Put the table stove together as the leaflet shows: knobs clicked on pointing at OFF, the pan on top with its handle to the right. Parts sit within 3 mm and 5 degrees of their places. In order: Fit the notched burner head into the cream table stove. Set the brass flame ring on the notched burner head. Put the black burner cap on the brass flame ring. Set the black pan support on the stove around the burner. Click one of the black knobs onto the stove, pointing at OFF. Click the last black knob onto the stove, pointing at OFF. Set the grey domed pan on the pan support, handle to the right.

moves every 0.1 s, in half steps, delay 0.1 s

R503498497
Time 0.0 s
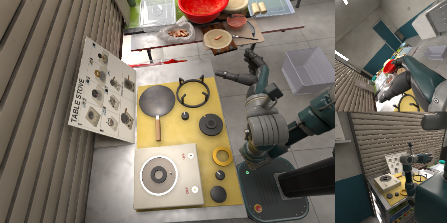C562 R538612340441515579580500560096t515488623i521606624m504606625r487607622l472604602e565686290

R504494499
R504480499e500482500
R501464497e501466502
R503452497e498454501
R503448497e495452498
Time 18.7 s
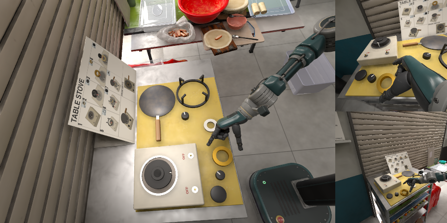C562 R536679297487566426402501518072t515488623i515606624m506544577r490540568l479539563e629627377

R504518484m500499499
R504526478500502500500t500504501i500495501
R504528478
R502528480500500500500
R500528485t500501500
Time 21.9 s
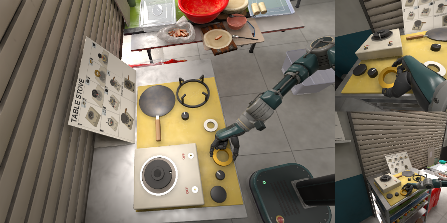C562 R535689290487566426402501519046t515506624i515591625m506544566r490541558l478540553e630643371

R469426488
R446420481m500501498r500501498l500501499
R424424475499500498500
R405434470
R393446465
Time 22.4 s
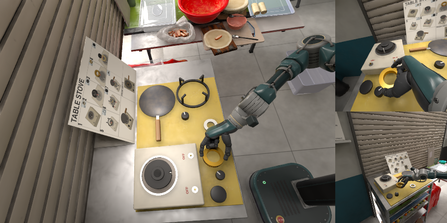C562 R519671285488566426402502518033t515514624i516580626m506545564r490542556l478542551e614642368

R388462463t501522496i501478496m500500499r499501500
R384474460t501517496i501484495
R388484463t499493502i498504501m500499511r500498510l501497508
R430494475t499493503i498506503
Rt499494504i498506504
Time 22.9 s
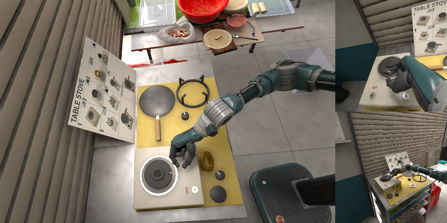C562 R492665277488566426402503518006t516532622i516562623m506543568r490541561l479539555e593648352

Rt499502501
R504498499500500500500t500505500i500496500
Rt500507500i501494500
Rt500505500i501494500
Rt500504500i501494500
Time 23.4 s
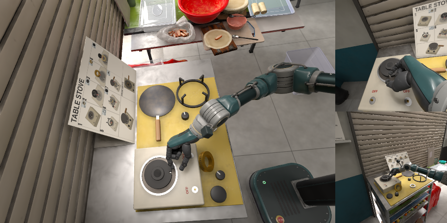C562 R491665276489566426402503518004t515533624i516561626m506544574r490540566l479539559e591649350

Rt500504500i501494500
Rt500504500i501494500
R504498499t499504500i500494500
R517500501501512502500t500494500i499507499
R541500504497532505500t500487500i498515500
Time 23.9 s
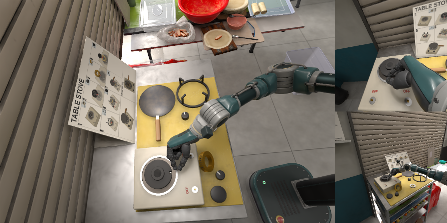C562 R491665276488566426402503519000t515539624i517553626m506544574r490540566l479539559e591649350

R561502507496548507500t500482500i499520500
R567502507496554507500t500481500i499520500
R566504505496554507500t500481500i500518500
R564508506497556509500t500481500i500518500
R562512506498556509500t500481500i500518500
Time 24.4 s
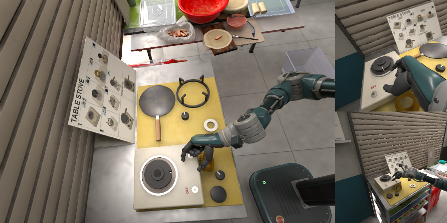C562 R507666279450562440422498562038t515510625i515584626m506544574r490540566l479539559e608665345

R562516504500556508500t500482499i500518499
R561520502501556510500t500485499i500514499e544560424
R559526501503556510500e541552421
R554532500502556508500e536544418
R548538498502556508500e531538416
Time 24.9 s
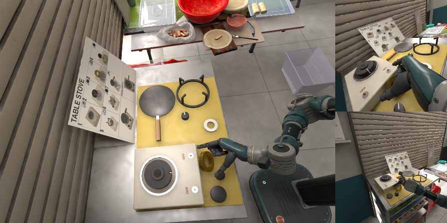C562 R521671283422557473462492592068t515490623i515603625m506544574r490540566l479539559e620680326

R541542496504554507500e521530418
R532546495506552507500
R521536494506538505500
R511518495503518503500
hold
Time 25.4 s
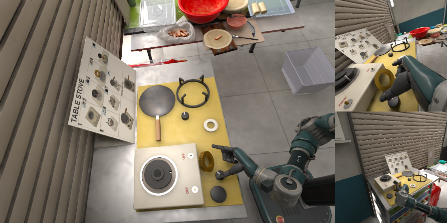C562 R527680283415553505499488599069t515489623i515602625m506544574r490540566l479539559e623686310

hold
hold
hold
hold
R503500495
hold
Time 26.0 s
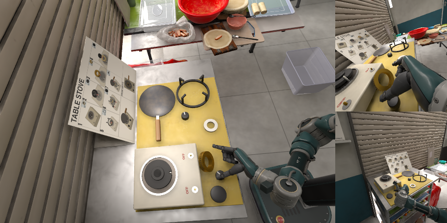C562 R527680283415553505499488599069t515489623i515602625m506544574r490540566l479539559e623686309

hold
hold
R489504499498500501500t500505502i500498501
R477510501496500501500t500510503i500493502m500500498r500500499l500501499
R475514501496500501500t500504501i500498500m500499500r500500501l500501500
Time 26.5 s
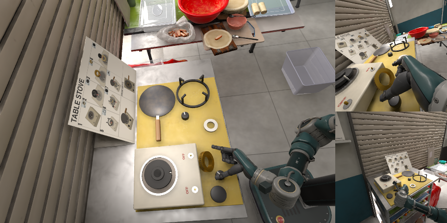C562 R525682283415553505499489599063t515493625i515600626m506544574r490540566l479539559e622685309

R477514501t500506501i500495501m500500499r500500499
R479512500t500510502i500491502m500500497r500500497l500500498
R482512501t500513502i500490502m500500497r500500497l501500497
Rt500509501i500494501m500500497r500500497
Rm500500497r500500497l501501498
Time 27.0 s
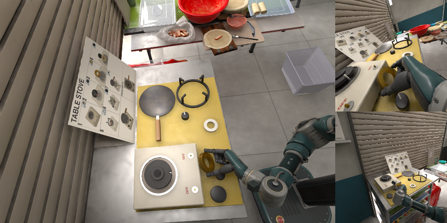C562 R520685284415553504499490600051t516502626i515591628m506543571r490540563l479539556e620685308

R500502500i500494501m500500497l500500498
Ri500495501m500500497r500500497l500500498
Rt499509501i500493501m500500497r500500497l500500498
Rt499518501i500484501m500500497l500501498
Rt499519501i501483501m500500497r500501498l500501498
Rt499519501i501483501
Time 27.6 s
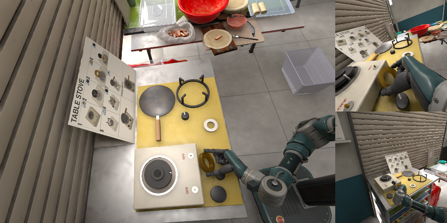C562 R520685284415553504499490600050t516502626i515590628m506544565r490541558l479541552e620685308

Rm500501498r500501498l500501499
Rt499520500r500501499l500501499
Rm500501499
Rt499515501i500487501
Rt500505501i500496501
Rt500499500i500501500
Rt500499500
Rt500498500i500501500
R501500498500500500500t499498500i500501500
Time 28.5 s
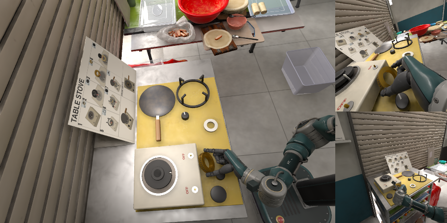C562 R519685284415553504499490600054t516500626i515592627m506545563r490542557l478542551e620685308

Rt499498500i500502500
Rt500498500i500502500
R502498499i500502500
hold
Rt500495499i500506499m500499505r500499502l500500503
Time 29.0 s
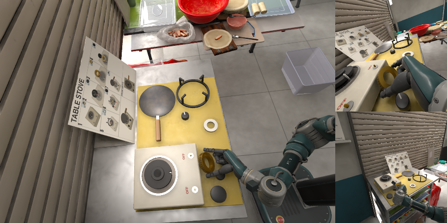C562 R519685284415553504499491600058t516497625i515594627m506545563r490542557l478542551e620685308

Rt499494499i500509498m500498507r500499506l500498505
Rt499493498i500509497m500499508l500499503
Ri500506498m500500506l501498505
Rt500497499m500500504r500500502
Rm500500503r500500502
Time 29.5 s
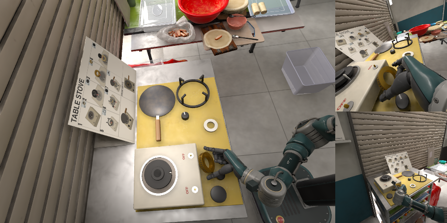C562 R519685284415553504499491600068t515489623i515601625m506543572r490540563l479540557e620685308

Ri500504499l500500502
Rt500499500r500500502
hold
hold
hold
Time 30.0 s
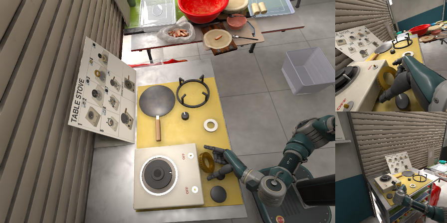C562 R519685284415553504499491600071t515488623i515605624m506543574r491540565l479539560e620685308

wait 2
R501500498498496501500
R502500499496492501500
R501500502494490502500
R501500502492486502500e507496531
R500502500490484501500
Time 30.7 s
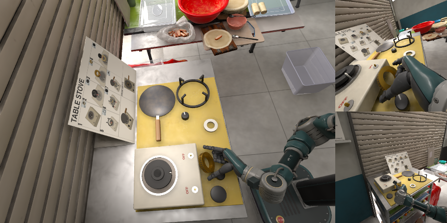C562 R519685284415552497493494600071t515488623i515605624m506543574r491540565l479539560e621685310

R500502500490484501500
R502500499494490502500
hold
hold
hold
hold
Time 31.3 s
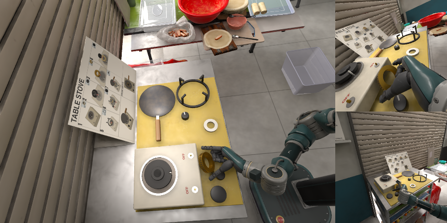C562 R519686284415551487484499599071t515488623i515605624m506543574r491540565l479539560e623684316

hold
R502500499
R502500501
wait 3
R503498495502500501500t500507501i500496501
R502498493503500503500
Rt500507501i500492501
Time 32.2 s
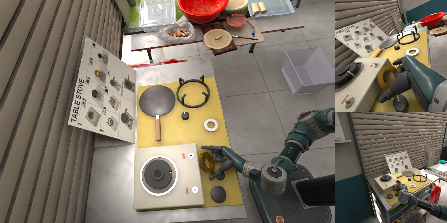C562 R519686284415551487484498599070t515489623i515604624m506543574r491540565l479539560e624684316

R503498497t500505501i500492501
hold
Rt500501500i500495500
Ri500496500
Ri500496500
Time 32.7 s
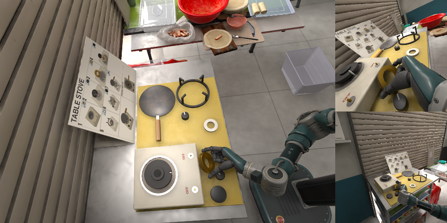C562 R519686283414550487484498599055t515497626i515593626m506543574r491540565l479539560e624684316

Rt500501499i500495500
Rt500504500
Rt500505500i500496500
Rt499500500i500495500
Rt500505501i500496500
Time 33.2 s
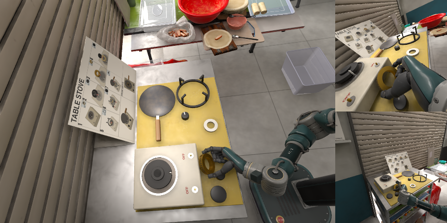C562 R519686283414550487484498599052t515499624i515588625m506543574r491540565l479539560e624684316

Rt500515501i500487500m500500498r499500498l500500498
Rt501526500i501479498m500500497r500500497l501500497
Rt502528499i502476497m500500497
Rt501527499i502475497m500500497r500500497l501501497
Ri502474497m500500497r500500497
R502496499m500500497l500500498
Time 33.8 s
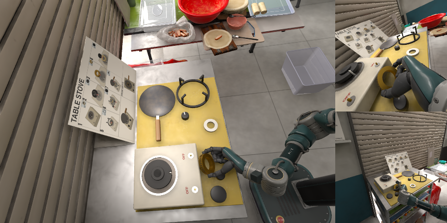C562 R519686283414550487484498599048t516501625i515586625m506543571r490540562l479539557e624684316

R506486498m500500497r500500497l500500498
R512472498
R514460498m500500497r500501497l500501498
R510454497e485498500
R494448495501498498500m500500497l500501498e470494497
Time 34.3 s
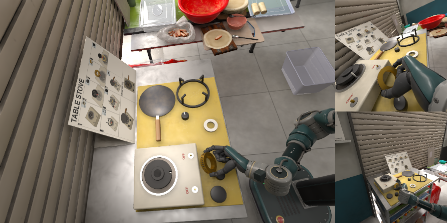C562 R521680283414550487484498599048t514501624i514586625m506543566r491541558l479541553e623684316

R477446494502494491500m500501498r499501499e454490493
R455448490502486480500e433484491
R440452487503476470500e414474490
R429456486507470462500m500501499r500501499l500501499e402464492
R425462485511466459500e395452492
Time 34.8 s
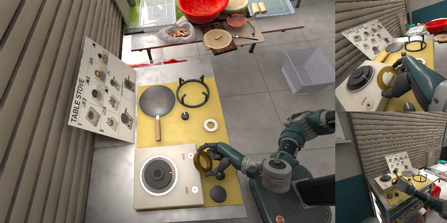C562 R510668281426564478471499596049t514501624i514586625m506544563r490542557l478541552e604679313

R422466484515464458500
R420470482517462459500
R420476482520462461500
R421484482522464462500
R421492480523466464500
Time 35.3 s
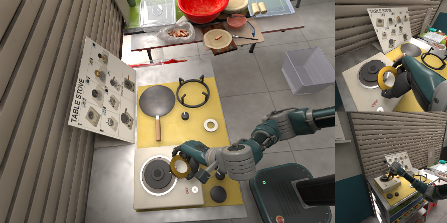C562 R492662277460587471444502583049t514501624i514586625m506545563r490542556l478542551e582665310

R422500477522468470500
R430512481518476478500
R443520484512484486500
R468514491507492494500
hold
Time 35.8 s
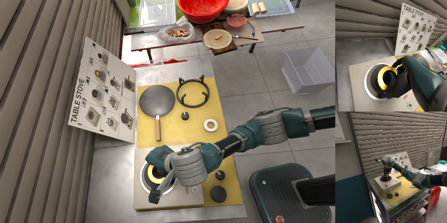C562 R473665273491598481426506567049t514501624i514586625m506545563r490542556l478542551e565647301

R502500499
hold
R503500497501500502500
hold
hold
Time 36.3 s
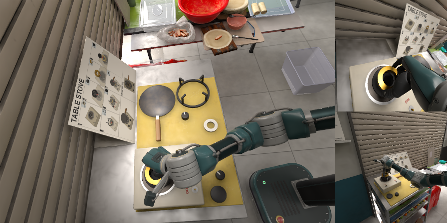C562 R472666272491598482425505566049t514501624i514586625m506545563r490542556l478542551e565646300

R502502501501500502500
R503510503499500504500
R502514501
R502514501499500502500e502504508
R504514499
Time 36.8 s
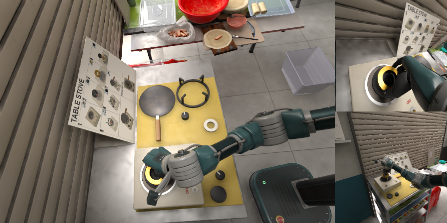C562 R471668273489598481425504566049t514501624i514586625m506545563r490542556l478542551e566648302

R504514499
hold
hold
hold
R501504498t501513501i501487500
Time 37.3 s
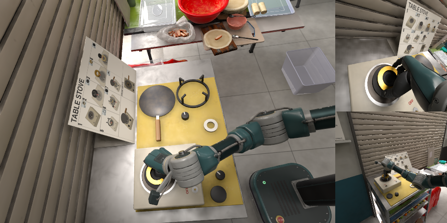C562 R472670273488598481425504566049t514501624i514586625m506545563r490542556l478542551e567649302

Rt500501500i500500501
R502506499t500499500i500501500
R502504499t500499500i500502500
R502502501t500499500
R502498499t500498500i500503500
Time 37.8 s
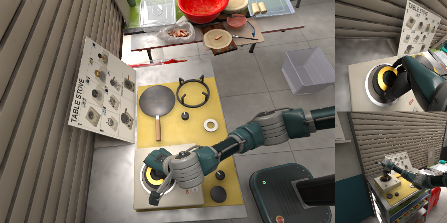C562 R472670273488598482425503566053t514498624i514587626m506545563r490542556l478542551e567649302

R504488501t500493500i500513500m500499504r500500503l500498503
R512476498498502501500t501493499i501514499m500498507r500499503l500499503
R532464495497504503500t501497500i501508499m500498507r500498507l500499503
R553466488493506506500t501502500i501500500m500500506r500500504l501498504
R582476480491510511500t500503500i500500499m500500505r500499503
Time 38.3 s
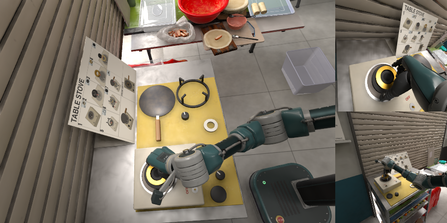C562 R475665272486597480426503567063t515492624i515597626m506543570r490541561l478541554e567649303

R605490473488512514500t500503500r500500502l501499503
R620502470486514517500m500500502r500500502e565570520
R626514468484516517500r500500502l500500502e574570517
R628530468484516517500r500500502e583572511
R624542467486514517500l500500502e592570508
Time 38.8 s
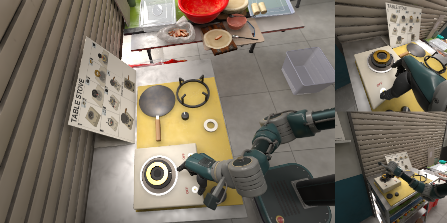C562 R503665265469591471435502576058t515495624i515594627m506543574r490541564l479539558e582665307

R612556469489514518500r500499501e599562510
R598568473489514518500e602552513
R577576479490512516500e597542517
R556572485491510513500e580530516
R531546491494506508500
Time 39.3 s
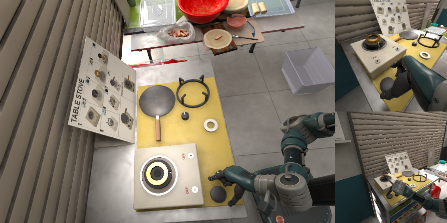C562 R529682258451580467445501583058t515495624i515594627m506543574r490540566l478539560e611682311

R513518496
hold
hold
R494510493t500496500i500508498
R488522489502500499500
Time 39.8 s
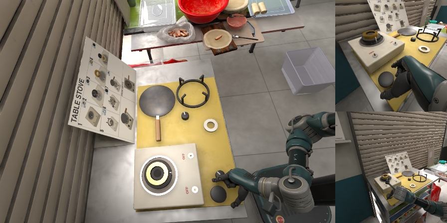C562 R530685257450579466446501584060t515494624i515595627m506543574r490540566l478539560e613683311

R488528487
R491526490
R496516495
R501506498
hold
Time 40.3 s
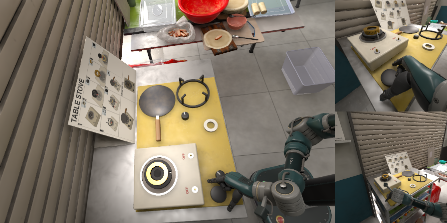C562 R527691256450580467446501584066t515491624i515602625m506543574r490540566l478539560e614683310

hold
Rt500503500i500497500
Rt500506500i500495500
Ri500495500
Rt500505500i500495500
Rt500505500i500494500
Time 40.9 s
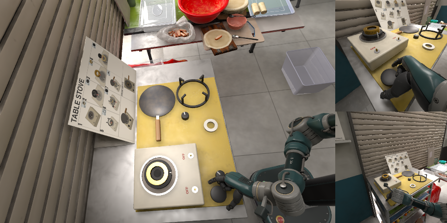C562 R527691256450580467446501584057t515497624i515596625m506543574r490540566l478539560e614683310

Rt500506500i500494500
Rt500506500i500494500
Rt500506500i500494500
Rt500506500i500494500
Rt500505500i500494500
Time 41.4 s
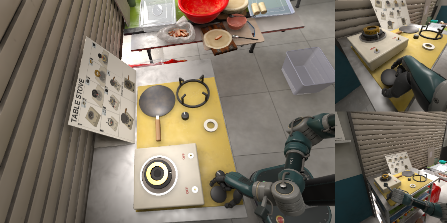C562 R527691256450580467446501584043t515506624i515586625m506543574r490540566l478539560e614683310

Rt500505500i500494500
Rt500504500i500495500
Rt500504500i500499500
Rt500504500i500501500
Rt500504500
Rt500503500i500495500
Rt501509499i501488499m500500498r500501498l501500498
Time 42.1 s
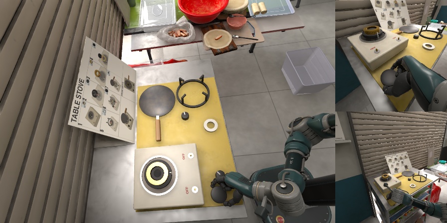C562 R527691256450580467446501584035t515513624i515582625m506543574r490540566l478539560e614683310

Rt501515498i502482498m500500497r500500497
Rt501516498i502483498m500500497l501500497
Rt501518497i502482497m500500497r500500497l501500497
Ri501482497m500500497r500500497
Rm500500497r500500497l500500498
Rm500500497r500500497l500500498
R501496498
R501476498m500500497r500501497l500501498
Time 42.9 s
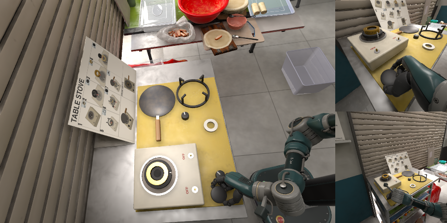C562 R527691256450580467446501584032t515514624i515580625m506544568r490540560l479539555e614683310

R498454499e478494496
R488432502e462488493
R475418507501500502500t501518498m500501498r499501499l500501499e450482488
R458410513e437476484
R441412518e426468485
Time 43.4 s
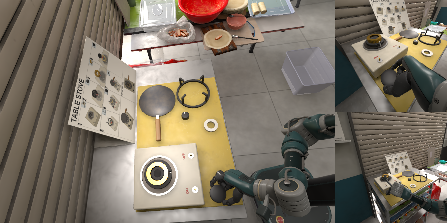C562 R524678256450580467446501584032t515514624i515579625m506544564r490541557l479540552e607681308

R421426522500500500500m500501499r500502499l500501499e425462487
R407440526e431458492
R397458531e436458496
R393474532e444458500
R393490532e452460500
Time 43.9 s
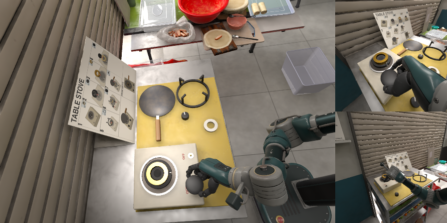C562 R499660264450580467446501584033t515514624i515579625m506545563r490543556l478542551e585669305

R397502531e458462500
R408514528e464468498
R423518523e472474498
R456514513
R487504504
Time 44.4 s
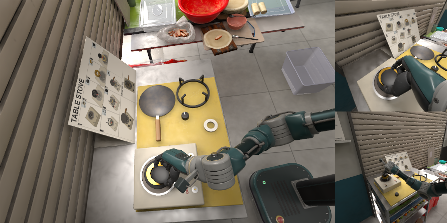C562 R474662271450580467446501584033t515514624i515579625m506545563r490543556l478542551e577661304

hold
hold
hold
hold
R503500497
R503500497
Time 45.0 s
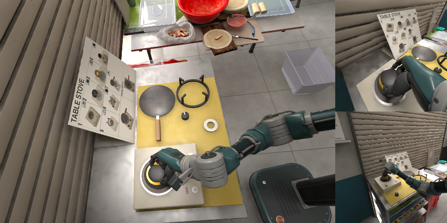C562 R474663272449579467446501584033t515514624i515579625m506545563r490543556l478542551e577661304

hold
hold
R501504502498500499500
R499510504497500497500
R499516504497500497500
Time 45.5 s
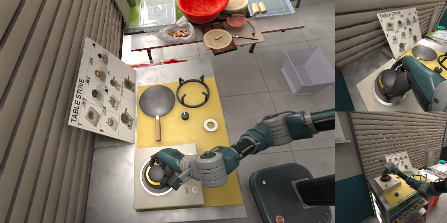C562 R473664272450579466446502584033t515514624i515579625m506545563r490543556l478542551e577661304

R501516502
R502512499
hold
hold
Rt501509499i501491499
R501508498t500501500i499500500
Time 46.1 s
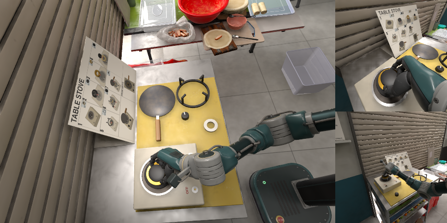C562 R473666272450579465446503584033t515514624i515579625m506545563r490543556l478542551e577662305

Rt500499500i500501500
R504506499t500499500i500502500
R504502499t500498500i499503500
R505494503t500498500i499503500
R512482511498498501500t500492500i499510500m500499504r500499504l501498502
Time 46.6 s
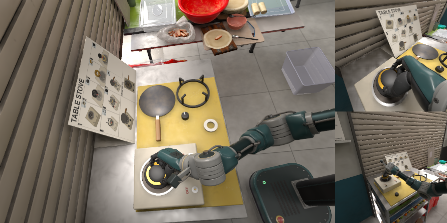C562 R473666272450579465446503584036t515511624i516580625m506545563r490543556l478542551e578662305

R518472524499496502500i499510500m500498507l500499503
R530472550497492505500i500506500m500498507r500498507l501498506
R539478576494488508500m500499507l500500504
R551486602492482509500i500499500m500500505r500501503l500500502e560520603
R555488615491480511500r500500502l500500502e575514617
